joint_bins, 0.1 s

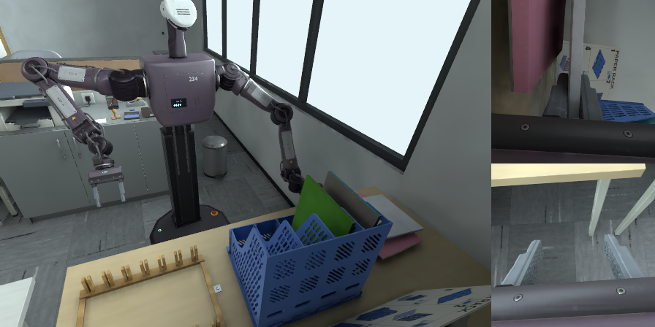R joints 70 119 -121 142 -1 -30 -102, 326 -362 96, 64 -4 -77, -6 -100 0, 70. L joints 52 43 -113 54 54 -27 3, 689 401 55, 99 14 -1, 1 1 100, 11. Torso joints 724. Base. Camera 1183 -281 728, -74 41 -53, 46 89 4

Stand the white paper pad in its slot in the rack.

128 128 128 128 128 128 128 162 132 133 128 137 126 127 125 1 128 128 128 128
